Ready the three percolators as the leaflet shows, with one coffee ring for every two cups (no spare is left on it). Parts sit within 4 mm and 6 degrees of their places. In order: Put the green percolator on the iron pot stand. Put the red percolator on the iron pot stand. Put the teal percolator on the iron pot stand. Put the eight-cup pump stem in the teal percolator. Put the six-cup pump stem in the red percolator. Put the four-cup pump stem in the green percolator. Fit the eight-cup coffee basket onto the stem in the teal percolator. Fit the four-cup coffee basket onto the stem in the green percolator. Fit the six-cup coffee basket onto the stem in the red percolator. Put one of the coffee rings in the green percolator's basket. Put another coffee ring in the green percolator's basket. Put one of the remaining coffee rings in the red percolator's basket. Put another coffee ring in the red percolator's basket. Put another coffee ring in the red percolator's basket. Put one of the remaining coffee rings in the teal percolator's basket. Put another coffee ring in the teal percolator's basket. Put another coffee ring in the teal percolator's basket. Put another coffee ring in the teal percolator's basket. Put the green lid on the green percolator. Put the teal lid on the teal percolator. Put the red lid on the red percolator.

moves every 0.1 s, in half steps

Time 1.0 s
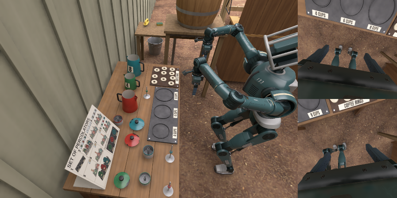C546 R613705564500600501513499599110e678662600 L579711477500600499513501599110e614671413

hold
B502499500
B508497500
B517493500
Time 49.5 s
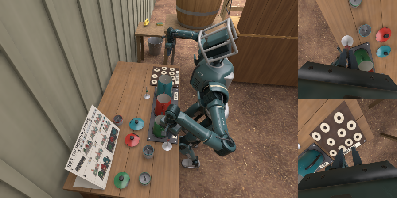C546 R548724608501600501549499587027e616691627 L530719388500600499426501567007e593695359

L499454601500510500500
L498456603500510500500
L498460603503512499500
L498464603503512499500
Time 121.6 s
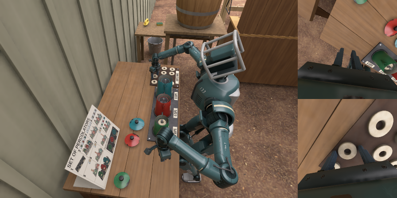C546 R515776590500600500567500575063e585693586 L519725356500600500475500597023e582692321

hold
hold
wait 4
R500498500
R500496500
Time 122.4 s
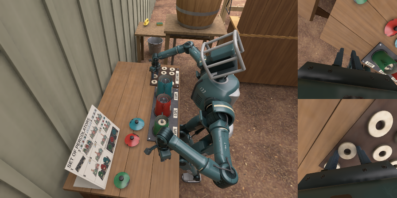C546 R515775590500600500567500575054e585693586 L519725356500600500475500597023e582692321

R499486497
R500470496
R502454486
R503442471
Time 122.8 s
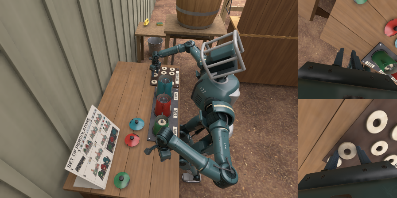C546 R515768588500600501567500575054e587692587 L519725357500600500475500597023e582692321

R505432457
R507422442
R508416434e513476501
R508414434
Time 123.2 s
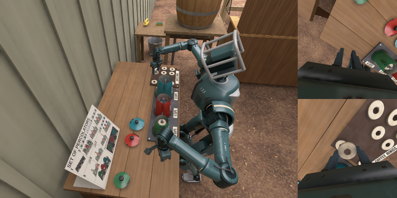C546 R517751576500600501567499575054e591688588 L519725356500600500475500597023e582692321

R507416431
R507418427498500499500
R508424423
R511430416
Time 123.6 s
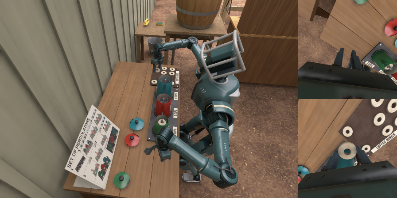C546 R518735562499600501567500575054e590684587 L519725357500600500475500597023e582692321

R512442410
R512452403e466466483
R513464397
R514478393
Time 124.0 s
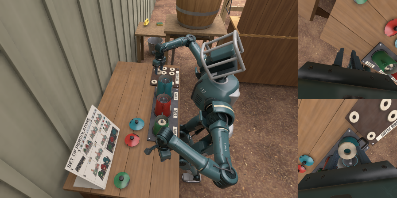C546 R522724538500600501567499575054e583677584 L519725356500600500475500597023e582692321

R513492391
R512502392
R513508391e440472462
R515512391e439470455
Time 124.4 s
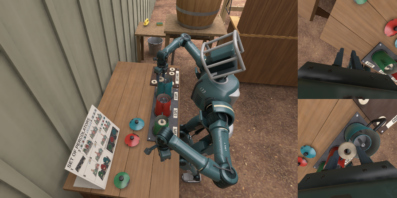C546 R525724515500600501567499575054e571672577 L519724357500600500475500597023e582692321

R515514391
R514516393
R512516392
R512514394e438480426
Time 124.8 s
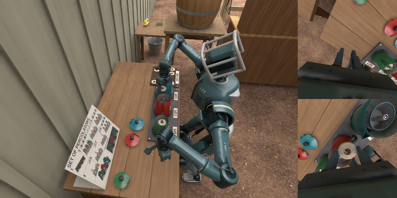C546 R528728492500600501567499575054e556667564 L519725356500600500475500597023e582692321

R510512409
R509508432
R505506461
R501502483
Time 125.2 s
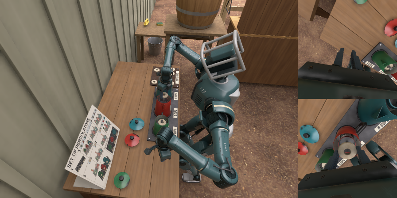C546 R529730479500600501567499575054e547665552 L519725356500600500475500597023e582692321

hold
hold
hold
R500514500
R500528500
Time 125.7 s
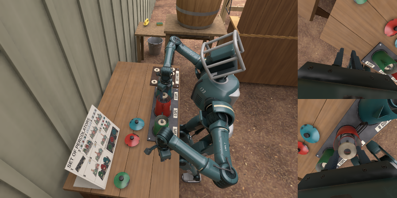C546 R529731479500600501567500575054e547665551 L519725356500600500475500597023e582692321

R500532500
R501528498
R501524498
R500524500
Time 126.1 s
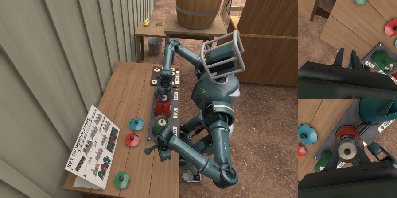C546 R529737479500600501567499575054e545668551 L519725356500600500475500597023e582692321

R499522502
R500520500
hold
hold
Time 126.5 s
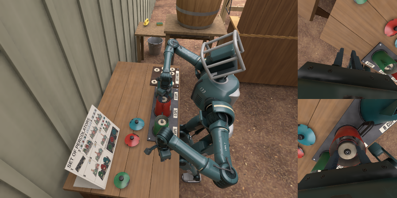C546 R529741479500600501567500575054e544670551 L519725356500600500475500597023e582692321

R500500500
hold
R500500500500500500510
R500500500500500500506
hold
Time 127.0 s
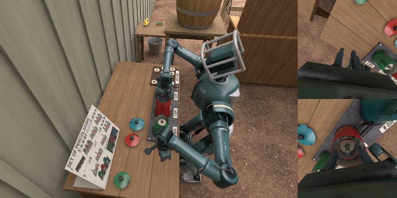C546 R529741479500600501567500575062e544670551 L519725356500600500475500597023e582692321

hold
R500496500
R500478500e506484500
R498454504e513472505
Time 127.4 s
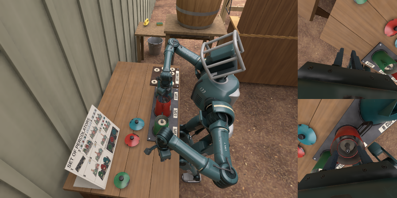C546 R529738479500600501567500575060e545669551 L519725356500600500475500597023e582692321

R497428518e525468519
R493416536500500500509e536470533
R488430564e548482551
R483450588
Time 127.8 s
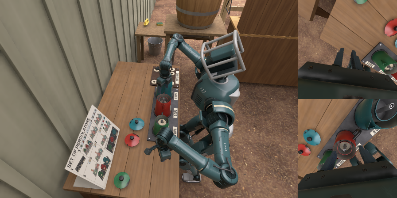C546 R527722489500600501567500575070e552663558 L519725356500600500475500597023e582692321

R481472603
R480490609
R483500608
R482504610e560526553
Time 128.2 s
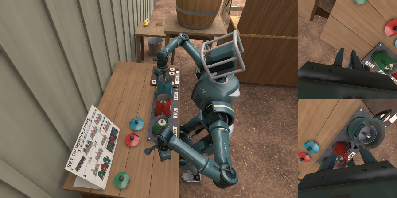C546 R523720512500600500567500575069e565669572 L519725356500600500475500597023e582692321

R480506611e561524547
R481508607
R482518605
R482530605
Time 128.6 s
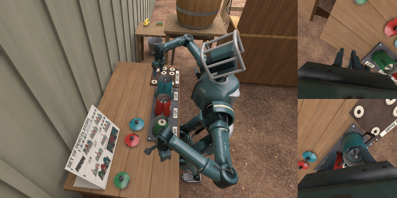C546 R520722533500600500567500575069e577675581 L519725356500600500475500597023e582692321

R482544599
R484556591
R486570581
R489582573e518526510
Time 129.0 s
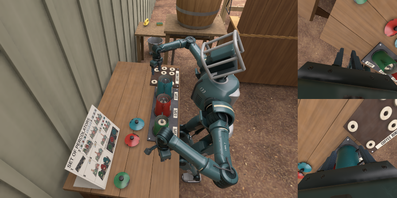C546 R516736555500600500567500575069e584682585 L519725356500600500475500597023e582692321

R491590559e512522507
R491594548e503524503
R493598543e499526502
R495594539e494524500
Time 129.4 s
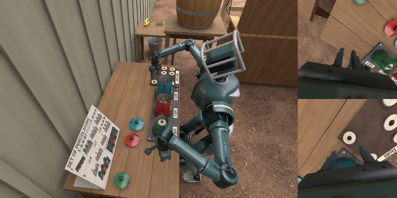C546 R514757565500600500567500575069e585688586 L519725356500600500475500597023e582692321

R496572531e492518499
R496550520e492512499
R498526510e496504498
hold
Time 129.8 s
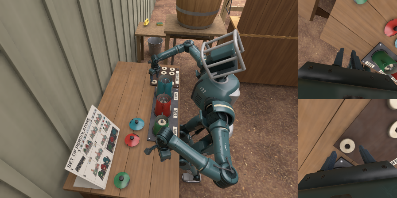C546 R513766569500600500567500575069e584690586 L519725357500600500475500597023e582691321

hold
hold
hold
hold
R500512500
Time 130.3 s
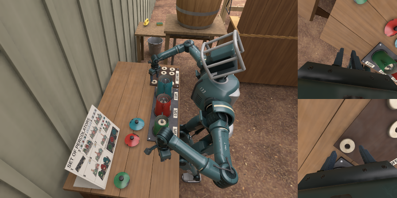C546 R513766569500600500567500575069e584690586 L519725356500600500475500597023e582692321

R500526500
R499534502
R499536502
R500532500
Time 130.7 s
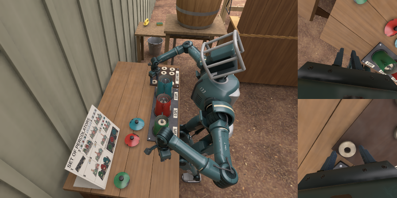C546 R513773569500600500567500575069e582692585 L519725356500600500475500597023e582692321

R501524498
R500512500
hold
hold
R500500500500500500481
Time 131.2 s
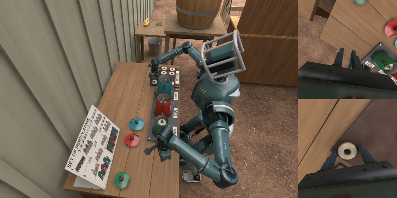C546 R513776569500600500567500575069e582693585 L519725356500600500475500597023e582692321

hold
hold
hold
hold
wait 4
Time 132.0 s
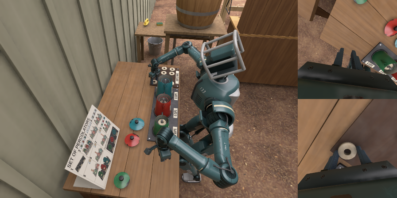C546 R513776569500600500567500575055e582693585 L519725356500600500475500597023e582692321

R500496500
R500490500
R500474500
R500454496
